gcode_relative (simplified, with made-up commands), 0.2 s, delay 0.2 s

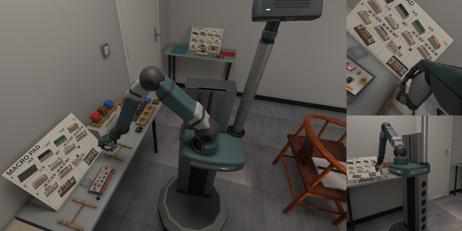R 53 -553 833, 3 -6 -100, -9 -99 6, 3, tips 18 33 107, 18 59 108, 6 45 63. Base. Camera 660 -68 1691, -75 -11 -65, -15 99 1

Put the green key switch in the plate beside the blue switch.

G91 G1 X0.0 Y0.0 Z0.0 A0.0 B0.0 C0.0 S0.0
M100 (base) 40.2 0.0 0.0
